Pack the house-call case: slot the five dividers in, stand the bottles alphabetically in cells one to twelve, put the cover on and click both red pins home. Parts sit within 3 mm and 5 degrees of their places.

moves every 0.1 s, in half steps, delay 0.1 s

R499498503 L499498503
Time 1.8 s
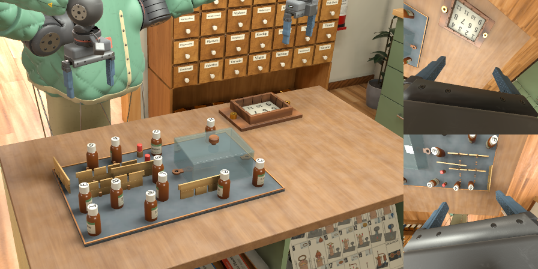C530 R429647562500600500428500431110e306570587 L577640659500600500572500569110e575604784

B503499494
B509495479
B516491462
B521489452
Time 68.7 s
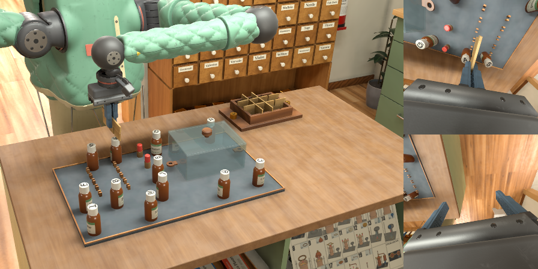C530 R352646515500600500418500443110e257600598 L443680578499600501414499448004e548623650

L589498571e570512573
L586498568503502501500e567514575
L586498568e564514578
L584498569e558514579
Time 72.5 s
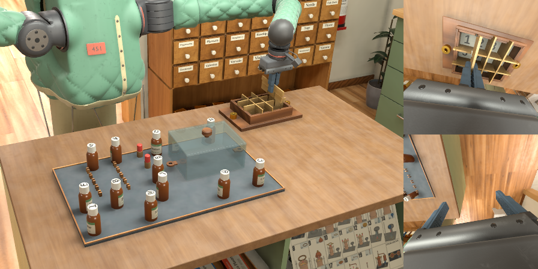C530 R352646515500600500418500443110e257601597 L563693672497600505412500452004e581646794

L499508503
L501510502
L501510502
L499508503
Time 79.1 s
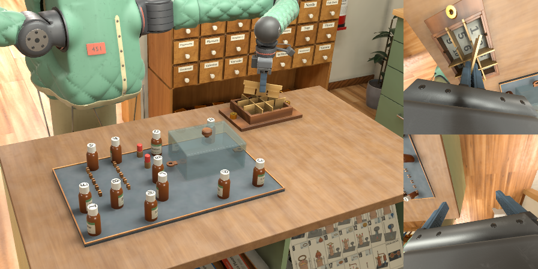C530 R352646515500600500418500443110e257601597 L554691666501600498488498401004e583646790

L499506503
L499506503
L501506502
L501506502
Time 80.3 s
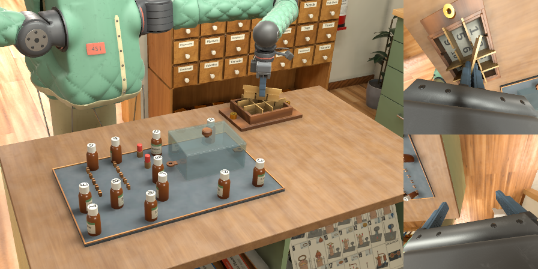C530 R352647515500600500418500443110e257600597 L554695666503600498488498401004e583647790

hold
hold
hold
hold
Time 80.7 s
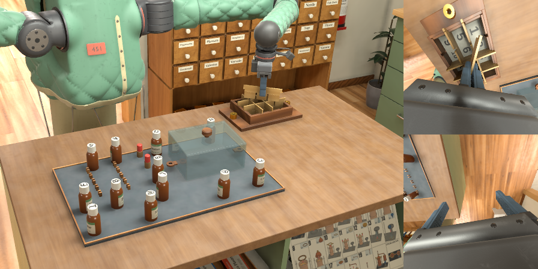C530 R352646515500600500418500443110e257601597 L555694666502600497488497401004e583647790

L498500501501500502500
L498502501
hold
hold
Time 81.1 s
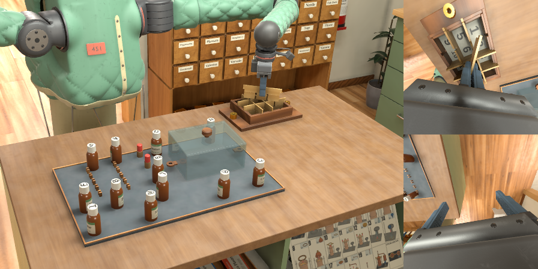C530 R352646515500600500418500443110e257601597 L554694666502600498488498401004e583647790

L499492503
L500484504
L503480505500506500500
L504482505500512500500
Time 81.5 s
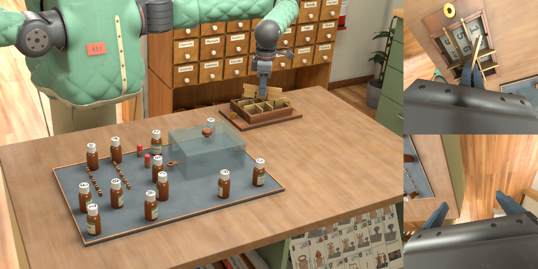C530 R352646515500600500418500443110e257601597 L554693666501600498488498401004e583646790

L504490505500516500500
L505496506500518500500
L505498506500518500500
L505498506500518500500
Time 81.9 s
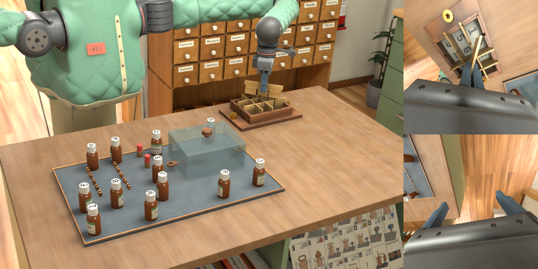C530 R352646515500600500418500443110e257601597 L556691667501600498476498403004e582646791

L505498506500520500500
L505498506501520502500
L504498505501518502500
L506498504500518500500
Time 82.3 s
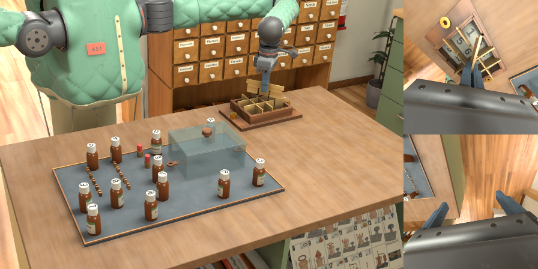C530 R352646515500600500418500443110e257601597 L557691668500600498462498408004e582647792

L507498505500520500500
L505498506500520500500
L505498506500518500500
L505498506500518500500
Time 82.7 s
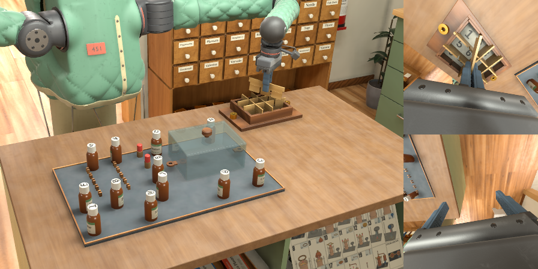C530 R352646515500600500418500443110e257601597 L558691669499600499449498414004e582647793

L505498506500518500500
L505498506500518500500
L505498506502518499500
L506498508503520501500
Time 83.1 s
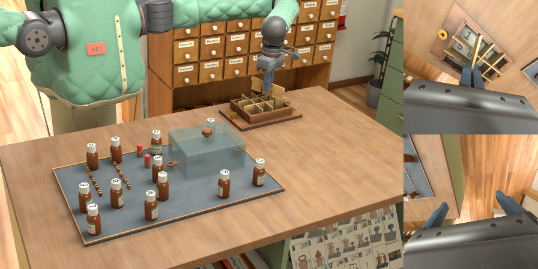C530 R352646515500600500418500443110e257601597 L559691669499600499438499422004e581647794

L507498505501520502500
L507498505500518500500
L505498506500518500500
L505498506500518500500
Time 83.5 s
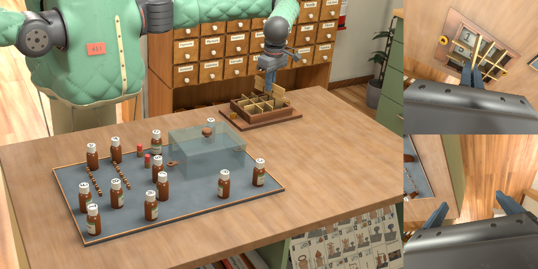C530 R352646515500600500418500443110e257601597 L561691670499600500427499431004e581647795

L505498506500518500500
L505498506502520499500e501492497
L505498506502520499500e503494496
L505496506500518500500
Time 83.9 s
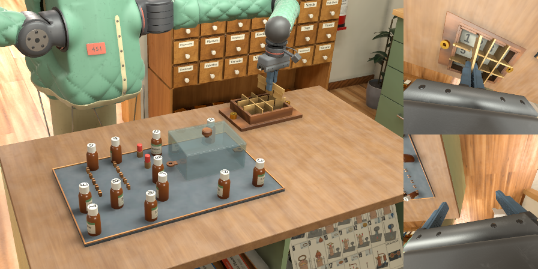C530 R352646515500600500418500443110e257601597 L562691671499600501418500443004e581646795

L504500505500516500500
L504502505500512500500
L502504504500506500500
L501504502500504500500
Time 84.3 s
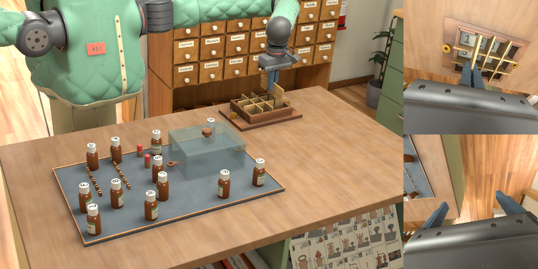C530 R352646515500600500418500443110e257601597 L563692672499600501413500452004e581647796

hold
hold
L499498503
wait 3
L500500500
L501502497500498500500
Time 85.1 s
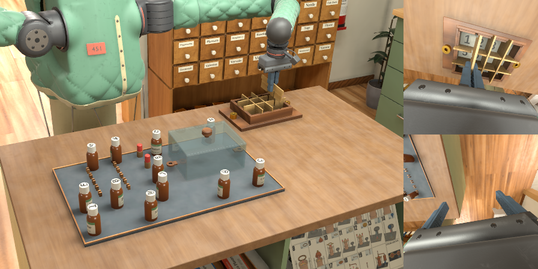C530 R352646515500600500418500443110e257601597 L563692672499600501412500453004e581647796

L503506496
L504508498
L501508502
L499510503
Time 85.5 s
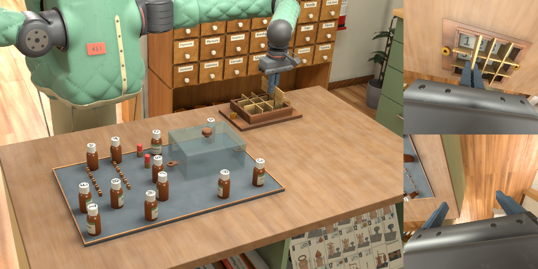C530 R352646515500600500418500443110e257601597 L564694671499600502412500452004e581647795

L499510503
L501508502
L501508502
L500510500
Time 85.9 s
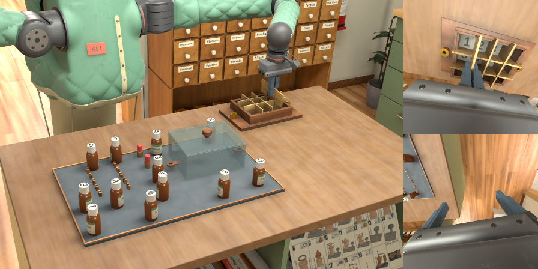C530 R352646515500600500418500443110e257601597 L564697671499600502412500452004e581648795

L500508500
L500504500
L502502499
L502502499496500497500
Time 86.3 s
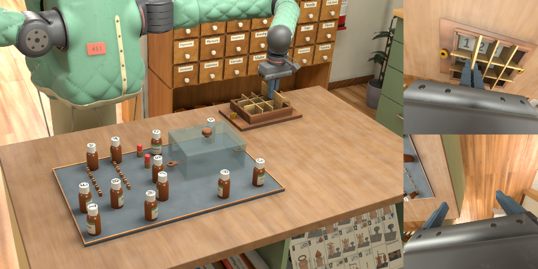C530 R352646515500600500418500443110e257601597 L564699671499600502412500452004e581648795

L500506500494500496500
L501508502494500496500
L501510502495500498500
L499510503495500498500
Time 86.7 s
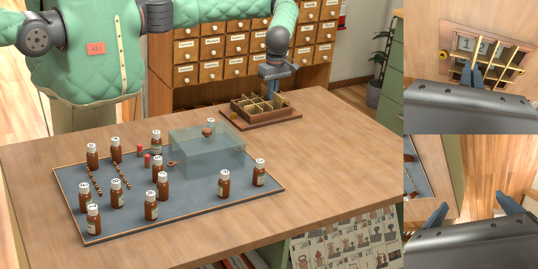C530 R352646515500600500418500443110e257600597 L564700671501600498412500452004e580649797

L499510503
L501510502
L500508500
L500508500
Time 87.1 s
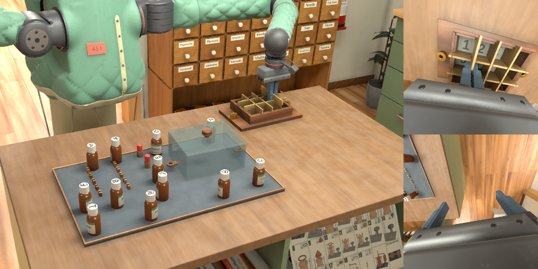C530 R352646515500600500418500443110e257600597 L564703671502600496412500452004e580649798

L500510500
L500512500
L501510502
L500510500
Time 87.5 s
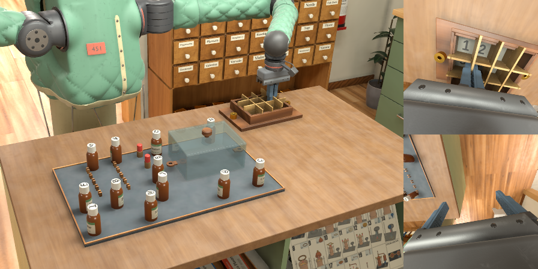C530 R352646515500600500418500443110e257600597 L564705671502600496412500452004e580650798

L500508500500498500513
hold
hold
L499498503
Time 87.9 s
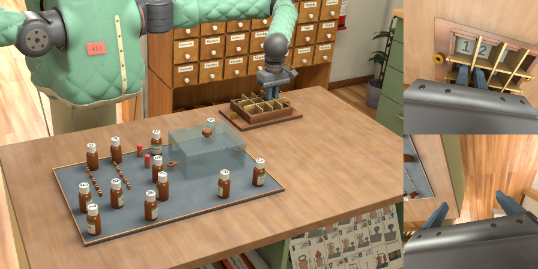C530 R352646515500600500418500443110e257600597 L564706671502600497412500452017e580650797

hold
hold
hold
hold
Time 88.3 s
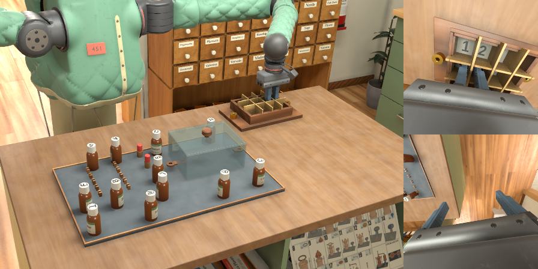C530 R352646515500600500418500443110e257601597 L564706671502600496413500452017e580650798

L501488502
L499474503
L499458503
L496448502
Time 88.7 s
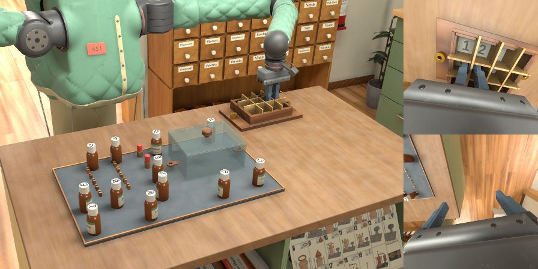C530 R352646515500600500418500443110e257601597 L564703671502600496413500451017e580650798

L486444493
L474444483
L465442477500498500500e516482455
L456440472500498500524e519480447
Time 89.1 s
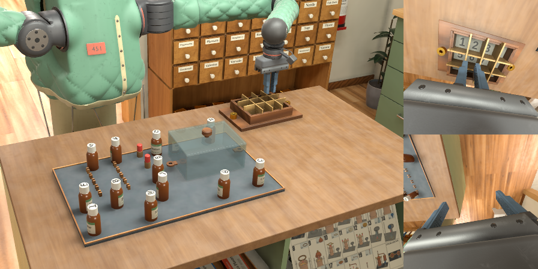C530 R352646515500600500418500443110e257600597 L559690667502600496413500451017e582647793

L448444465500498500500e521476437
L437452457500496500500
L427466449500494500500
L415478438
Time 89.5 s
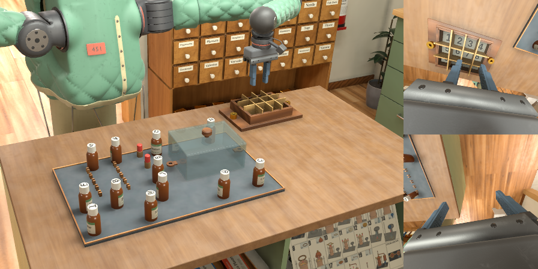C530 R352646515500600500418500443110e257601597 L545680658503600496414500448041e586642777

L413490438501496502500
L410494437499494503500e514480380
L410498437498494501500
L411496438498494501500
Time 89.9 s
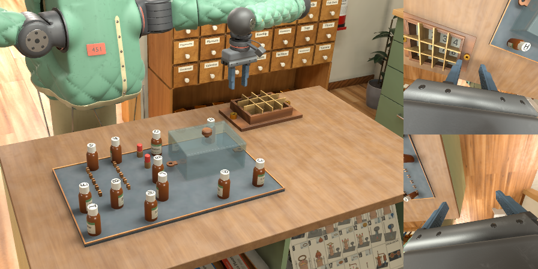C530 R352647514500600500418500443110e257601597 L529679645502600497416500445041e589639759

L413498438501496502500
L412498436501496502500e493486370
L412498436500494500500e487484371
L413498438498494501500e478484375
